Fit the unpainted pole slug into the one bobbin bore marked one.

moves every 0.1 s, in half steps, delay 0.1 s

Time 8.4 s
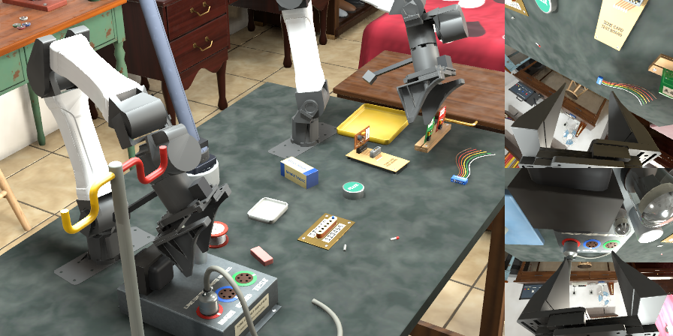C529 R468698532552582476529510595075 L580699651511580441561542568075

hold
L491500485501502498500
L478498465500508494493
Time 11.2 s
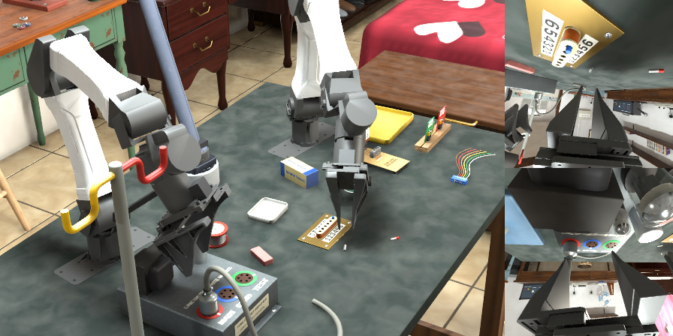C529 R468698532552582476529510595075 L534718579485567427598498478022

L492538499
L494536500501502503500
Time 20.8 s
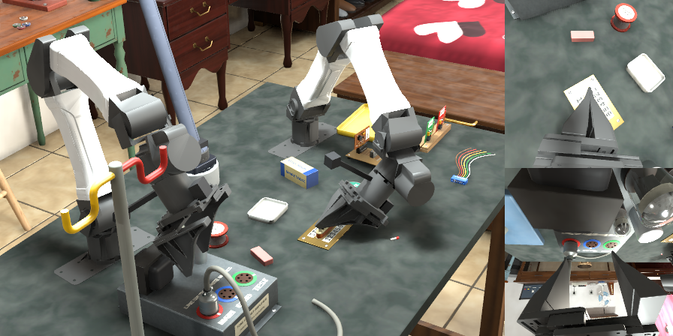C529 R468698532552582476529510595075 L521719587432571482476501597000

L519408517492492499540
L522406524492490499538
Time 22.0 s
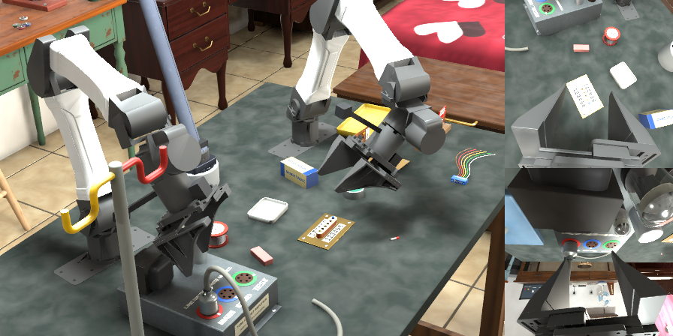C529 R468698532552582476529510595075 L527699594433570474468505595074

hold
hold
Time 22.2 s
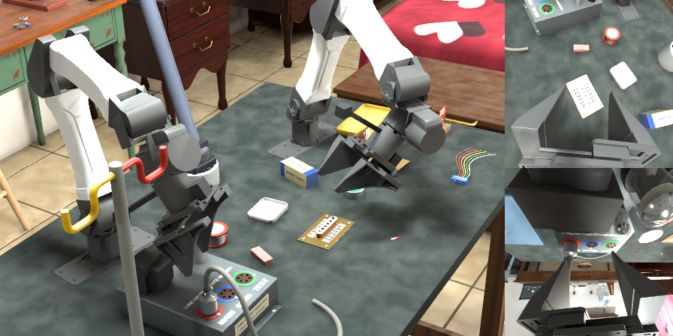C529 R468698532552582476529510595075 L527699594433570474468505595074

hold
hold
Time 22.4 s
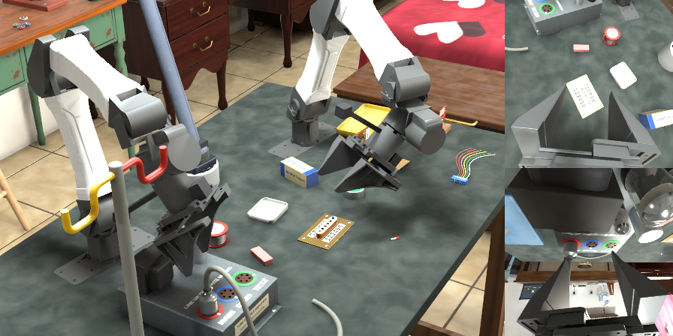C529 R468698532552582476529510595075 L527699594433570474468505595074

done
